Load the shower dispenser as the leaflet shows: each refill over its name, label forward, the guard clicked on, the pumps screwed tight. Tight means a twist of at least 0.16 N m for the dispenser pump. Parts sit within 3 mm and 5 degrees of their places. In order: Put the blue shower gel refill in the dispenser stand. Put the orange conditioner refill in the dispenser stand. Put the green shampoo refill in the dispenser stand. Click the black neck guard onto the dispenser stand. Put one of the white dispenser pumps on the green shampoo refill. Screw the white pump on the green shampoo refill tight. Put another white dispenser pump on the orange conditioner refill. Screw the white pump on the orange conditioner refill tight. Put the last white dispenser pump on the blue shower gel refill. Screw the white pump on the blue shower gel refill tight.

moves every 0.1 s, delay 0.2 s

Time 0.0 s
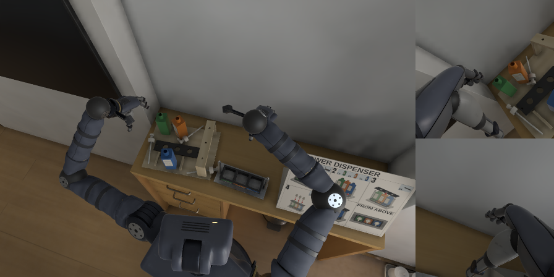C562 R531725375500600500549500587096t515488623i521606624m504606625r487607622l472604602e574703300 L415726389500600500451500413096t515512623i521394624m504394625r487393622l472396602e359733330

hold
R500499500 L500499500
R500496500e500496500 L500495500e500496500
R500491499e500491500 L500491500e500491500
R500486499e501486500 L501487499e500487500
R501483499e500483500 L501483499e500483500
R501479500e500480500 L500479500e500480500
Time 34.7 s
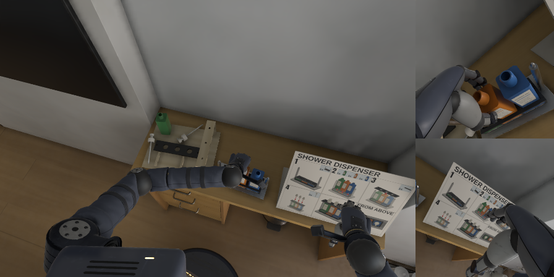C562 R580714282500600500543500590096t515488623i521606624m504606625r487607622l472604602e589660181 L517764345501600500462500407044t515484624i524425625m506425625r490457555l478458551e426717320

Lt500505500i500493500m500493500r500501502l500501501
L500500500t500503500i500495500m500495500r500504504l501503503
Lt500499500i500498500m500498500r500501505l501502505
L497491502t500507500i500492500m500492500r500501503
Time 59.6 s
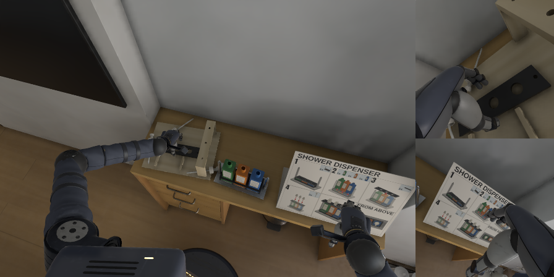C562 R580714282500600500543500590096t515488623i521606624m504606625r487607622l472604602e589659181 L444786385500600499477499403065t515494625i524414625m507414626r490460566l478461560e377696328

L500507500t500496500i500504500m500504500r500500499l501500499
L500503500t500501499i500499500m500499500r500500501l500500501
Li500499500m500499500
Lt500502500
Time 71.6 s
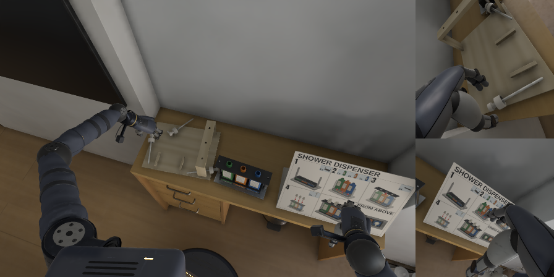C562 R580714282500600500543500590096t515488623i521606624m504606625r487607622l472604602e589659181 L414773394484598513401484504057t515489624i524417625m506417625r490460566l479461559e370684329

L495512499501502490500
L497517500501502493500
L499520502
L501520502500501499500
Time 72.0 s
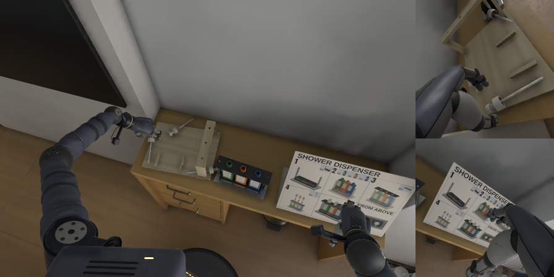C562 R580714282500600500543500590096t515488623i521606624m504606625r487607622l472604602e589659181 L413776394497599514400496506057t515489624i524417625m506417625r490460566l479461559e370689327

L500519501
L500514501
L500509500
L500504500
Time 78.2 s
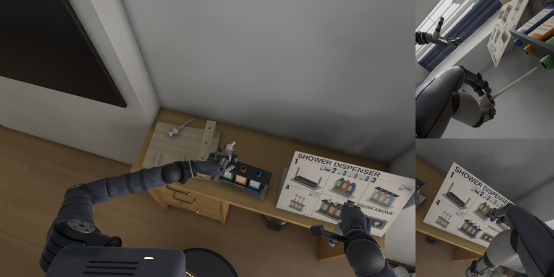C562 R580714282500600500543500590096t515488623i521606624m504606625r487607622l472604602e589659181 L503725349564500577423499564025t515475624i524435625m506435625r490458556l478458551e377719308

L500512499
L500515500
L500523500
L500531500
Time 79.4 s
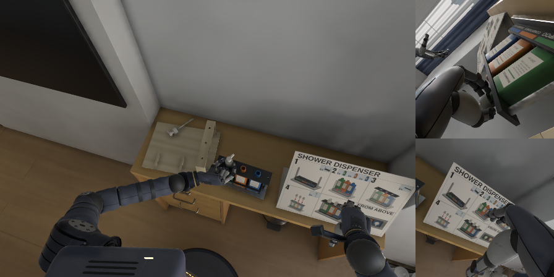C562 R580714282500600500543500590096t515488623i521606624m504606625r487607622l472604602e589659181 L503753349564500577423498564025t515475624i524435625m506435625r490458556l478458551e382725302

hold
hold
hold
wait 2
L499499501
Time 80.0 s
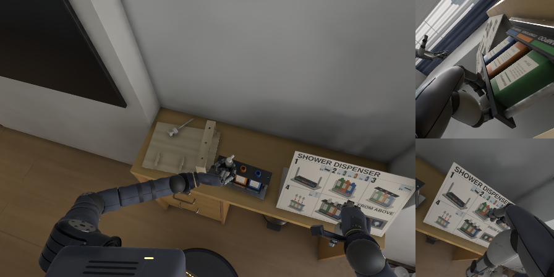C562 R580714282500600500543500590096t515488623i521606624m504606625r487607622l472604602e589659181 L503755349564500577423498564025t515475624i524435625m506435625r490458556l478458551e383726302

hold
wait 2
L500499500t500493499i500503500m500504499
L499499499t500501500i500501500m500501500
Lt500501500i500499500m500499500
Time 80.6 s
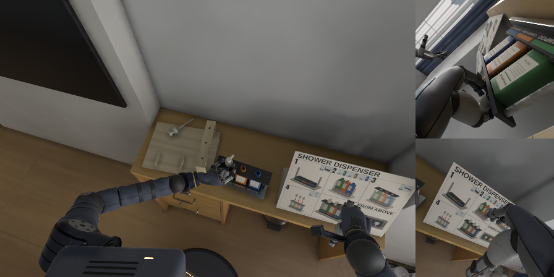C562 R580714282500600500543500590096t515488623i521606624m504606625r487607622l472604602e589659181 L503754349564500577423498564025t515475624i524435625m506435625r490458556l478458551e383726302

L499500500499500500500t500502500i500497500m500497500
Lt500503500i500496500m500496500
L501499500499500501500t500507500i500491500m500491500r500501502l500501501
L501497500492505507500t500505500r501503503l501502505
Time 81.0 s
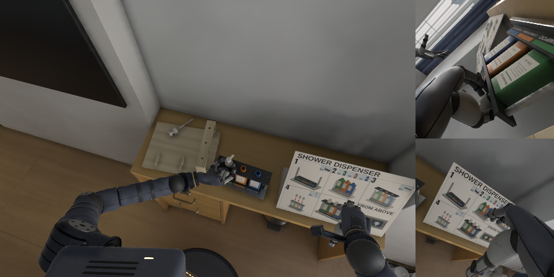C562 R580714282500600500543500590096t515488623i521606624m504606625r487607622l472604602e589659181 L503754349564500577423499564029t515478624i524433626m506433626r490458556l478458551e382725302

L500495501484511513500r500501506l500501503
L498495504482512516500r500501504l501501505
L498497504484510516500l501501504
L499497503486509515500r500500502e513439549
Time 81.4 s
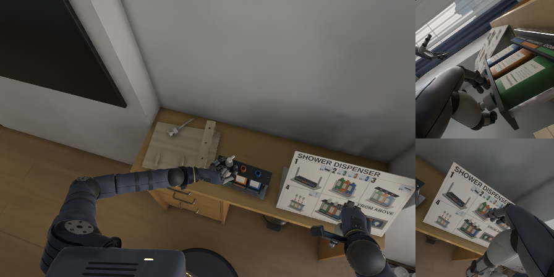C562 R580714282500600500543500590096t515488623i521606624m504606625r487607622l472604602e589659181 L503753348570519569430499571044t515483624i524424626m506424626r490460561l478460555e381717313

L500496501486509515500r500500502l500501502
L500496502486510516500t500499500r500500502e531432540
L500497503487510518500r500500502l500500501e542431534
L500497504487510519500r500500502e547435525
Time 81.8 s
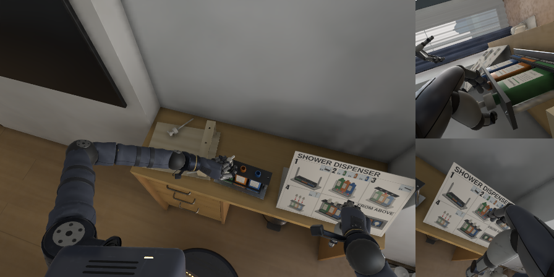C562 R580714282500600500543500590096t515488623i521606624m504606625r487607622l472604602e589659181 L503753349571547553440499580044t515483624i524424626m506424626r490460563l479461559e386691334

L501496505486511521500e555442517
L503496504484515527500e569445508
L504496504483518534500e579462500
L505495505486518536500e574483492
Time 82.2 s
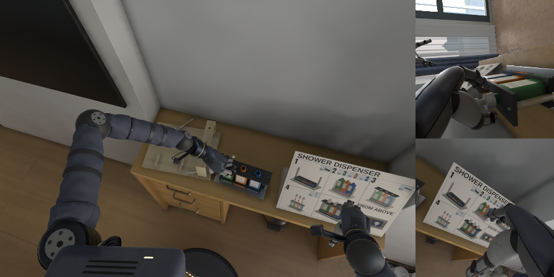C562 R580714282500600500543500590096t515488623i521606624m504606625r487607622l472604602e589659181 L503753349560574531454500589043t515483624i524424626m506424626r490460565l478461559e405665344

L505497504488516535500e568509488
Re500500500 L505499502491514531500e560525484
L504500501494512526500e551533482
L502500500496508517500e535526484
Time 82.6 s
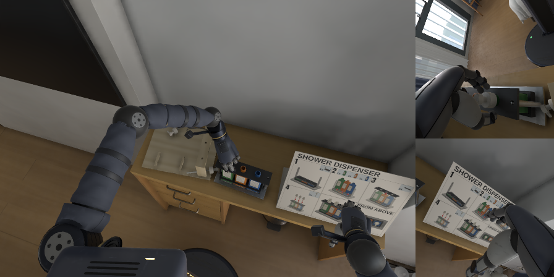C562 R580714282500600500543500590096t515488623i521606624m504606625r487607622l472604602e589659181 L504752350520598505478500598043t515483624i524424626m506424626r490460566l478461559e435657342

L501501498498503508500
hold
hold
hold
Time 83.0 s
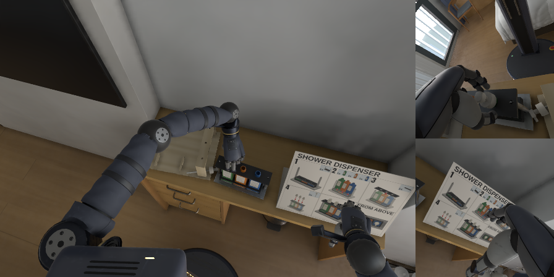C562 R580714282500600500543500590096t515488623i521606624m504606625r487607622l472604602e589659181 L504752350500600500487500599043t515483624i524424626m506424626r490460566l478461559e449667335

hold
hold
L501500499
hold
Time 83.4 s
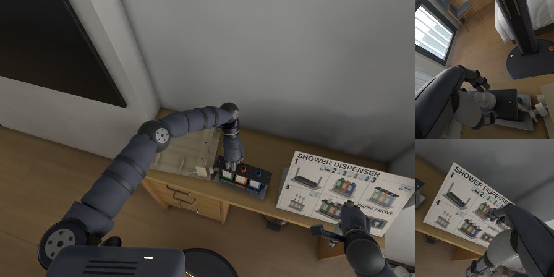C562 R580714282500600500543500590096t515488623i521606624m504606625r487607622l472604602e589659181 L504752350500600500487500599043t515483624i524424626m506424626r490460566l478461559e450667335

hold
hold
Le496503501
Le492510503
L499501499e490514504
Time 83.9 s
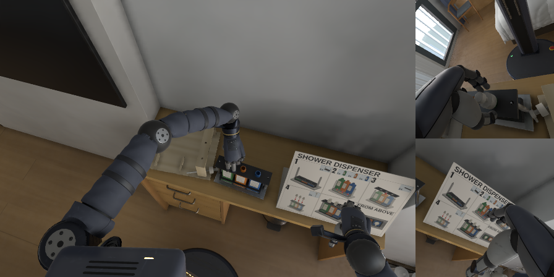C562 R580714282500600500543500590096t515488623i521606624m504606625r487607622l472604602e589659181 L504752350500600500487500599043t515483624i524424626m506424626r490460566l478461559e450667335

L499500500e490514503
Le493513502
Le493514501
Le493515500
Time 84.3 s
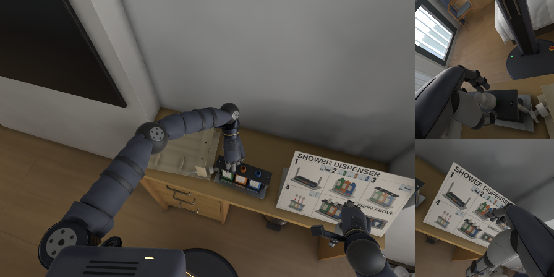C562 R580714282500600500543500590096t515488623i521606624m504606625r487607622l472604602e589659181 L504753350500600500487500599043t515483624i524424626m506424626r490460566l478461559e446672336

Le494516499
Le495516498
Le495518497
Le497517497
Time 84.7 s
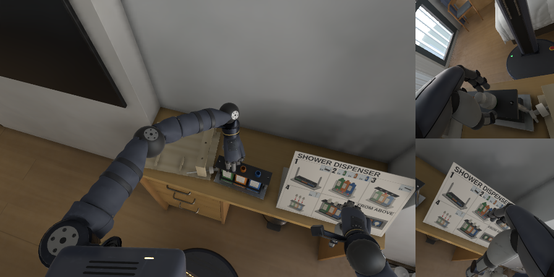C562 R580714282500600500543500590096t515488623i521606624m504606625r487607622l472604602e589659181 L504752350500600500487500599043t515483624i524424626m506424626r490460566l478461559e443678336

Le498515496
Le500515495
Le501516494
Le502516493
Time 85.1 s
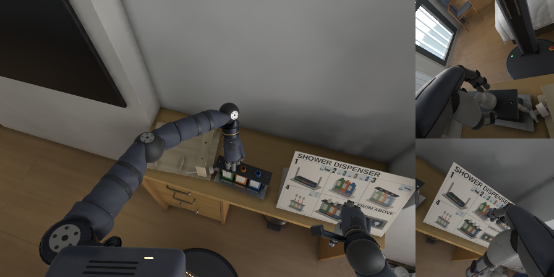C562 R580714282500600500543500590096t515488623i521606624m504606625r487607622l472604602e589659181 L504752350500600500487501599043t515483624i524424626m506424626r490460566l478461559e441685335

Le503515493
Le503514493
Lt500495500i500506500m500506500e504512493
hold
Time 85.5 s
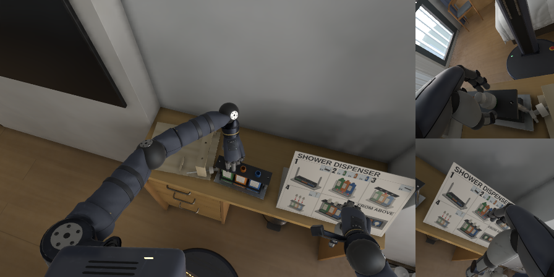C562 R580714282500600500543500590096t515488623i521606624m504606625r487607622l472604602e589659181 L504752350500600499487501599043t515483624i524424626m506424626r490460566l478461559e441691332

Lt500495500i500506500m500506500
Lt500496500i500506500m500506500
L501500500t500496500i500506500m500506500
Lt500496500i500506500m500506500
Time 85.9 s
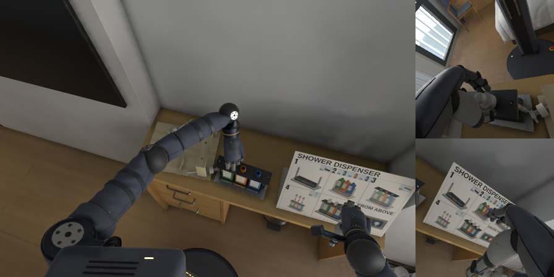C562 R580714282500600500543500590096t515488623i521606624m504606625r487607622l472604602e589659181 L504753350500600499487501599033t515478624i524430626m506430626r490460566l478461559e442695330

L500500500500499500500t499500500i500506500m500501500
Lt500493498i499503499m500503498
L500500500t501485496i498506498m500507497r500499498l501500498
L500498500t501483496m500508497r500500497
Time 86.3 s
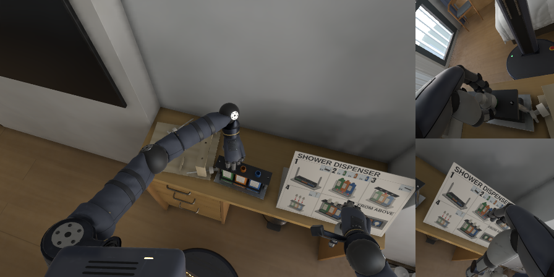C562 R580714282500600500543500590096t515488623i521606624m504606625r487607622l472604602e589659181 L504752350500600500487500599026t515476625i525436626m506435626r490460566l478461559e442694330

L500496500500499500500t501486497i499507498r500500497l501500497
L500495500500498500500t501485496r500500497
L500495500501496500500t501483495i499508497m499509496r500500497l501500498
L500495500501490500500t501481495i498509497m499510496r500500497l500500498
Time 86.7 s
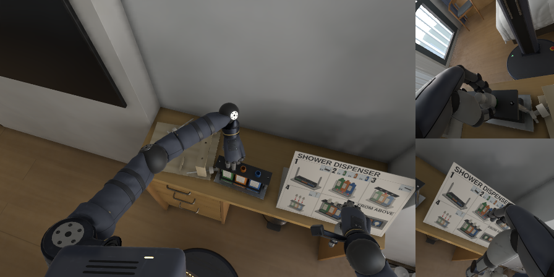C562 R580714282500600500543500590096t515488623i521606624m504606625r487607622l472604602e589659181 L504752350500600499486501599024t515474624i524436626m506435626r490460563l479461557e442695330

L499498499500485500500t501484495i499508497m500509496r500500497l500500498
L499501499499483500500t501487497i499506498m500507497l500500498
L499501500500479500500r500499498l500499498
L499501500500471500500
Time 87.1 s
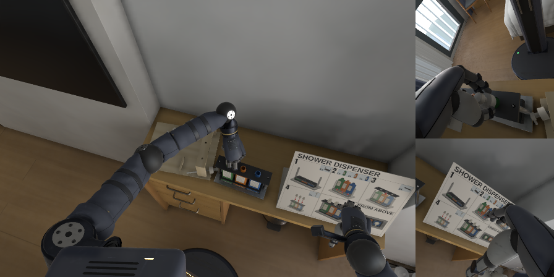C562 R580714282500600500543500590096t515488623i521606624m504606625r487607622l472604602e589659181 L504751350500600500475500597023t515474624i524436625m506435625r490460560l479461555e437697331

L499500500500463500500r500499498l500499498
L499500500500455500500t501484496i499507498r499499499e457525490
L499500499501449499500t501482495i499508498m500508497l500499499
L500500499501447499500t501480494i498509497m500509496r500498499e462527481
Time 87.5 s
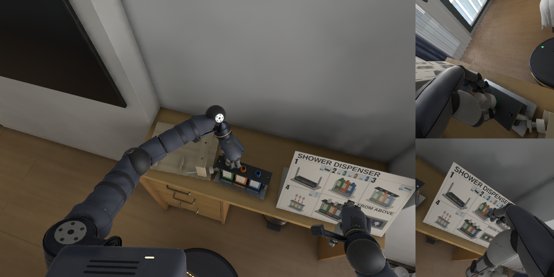C562 R580714282500600500543500590096t515488623i521606624m504606625r487607622l472604602e589659181 L504751350499600500436499577024t515475624i524437625m506435625r490459557l479460552e425703331

L500499500500451499500
L501500499500461499500l500499500
L501500499500469500500e493515484
L502500499500473500500e508526473
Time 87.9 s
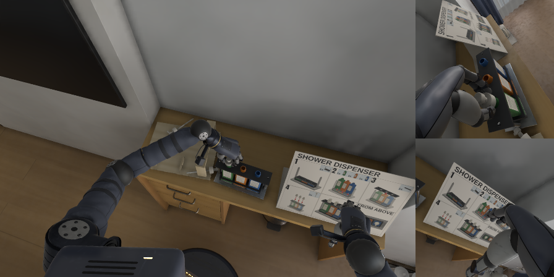C562 R580714282500600500543500590096t515488623i521606624m504606625r487607622l472604602e589659181 L504751350500600500401500514023t515474624i524437625m506435625r490457556l478459551e409713325

L503499500501472499500e533545447
L501500500501468500500e557552424
L497502500499473501500e553535434
L496502499499486501500
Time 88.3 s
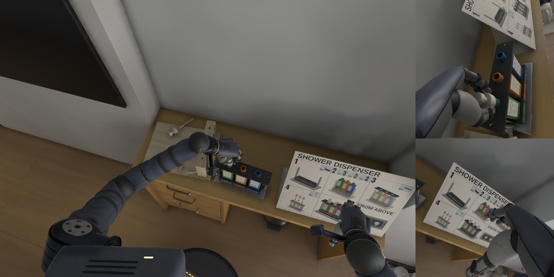C562 R580714282500600500543500590096t515488623i521606624m504606625r487607622l472604602e589659181 L505750350501600500404501471023t515474624i523437625m506435625r490457556l478458551e412725312

hold
L499502501500500501500t501484496i499507498m500508497r499500500
Lt500487497i499506498m500507498
hold
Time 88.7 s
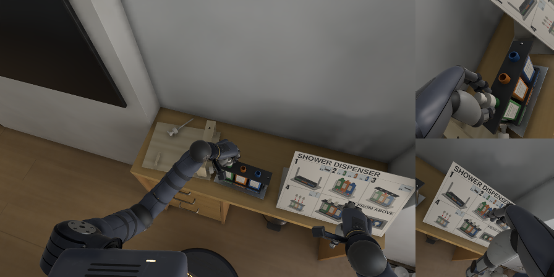C562 R580714282500600500543500590096t515488623i521606624m504606625r487607622l472604602e589659181 L504750350501600500415501447023t515474624i523437625m506435625r490457556l478458551e425734294

hold
L502501497
L501503498
L500505499
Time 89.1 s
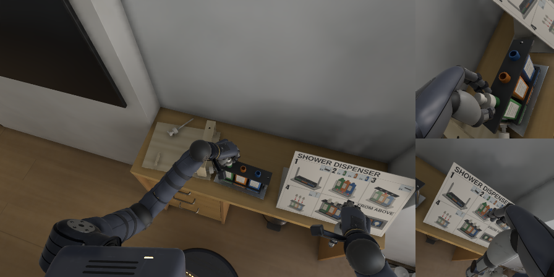C562 R580714282500600500543500590096t515488623i521606624m504606625r487607622l472604602e589659181 L504751350501600500415500448024t515474624i524436625m506435625r490457556l478458551e425734294

L500504500
hold
Lt502486496
hold
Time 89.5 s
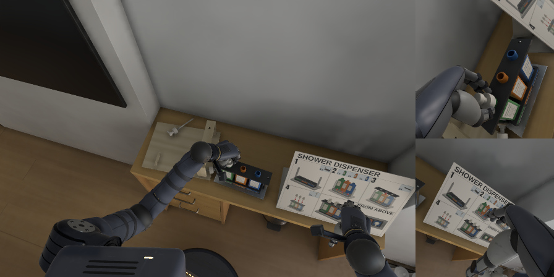C562 R580714282500600500543500590096t515488623i521606624m504606625r487607622l472604602e589659181 L504753350501600499415500448023t515474624i524436625m506435625r489457556l478458551e425735293

hold
Lm500508497
hold
L499498500
hold
